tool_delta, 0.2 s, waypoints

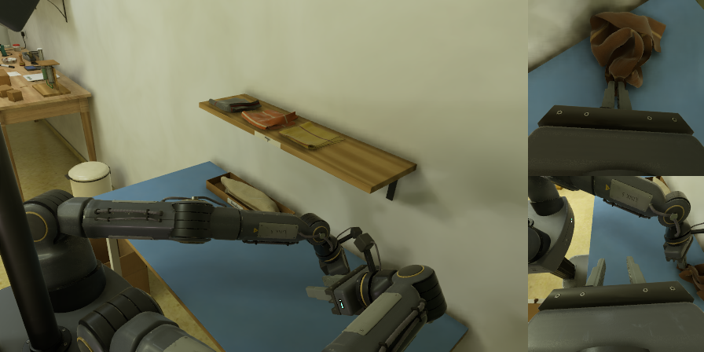R 147 567 584, -54 57 62, 75 0 66, 38. L 292 766 810, 60 80 1, 2 0 -100, 5. Base. Camera 784, 3 48 88, 100 -6 0

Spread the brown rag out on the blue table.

R500500500 L495502504500499500502 B500500500
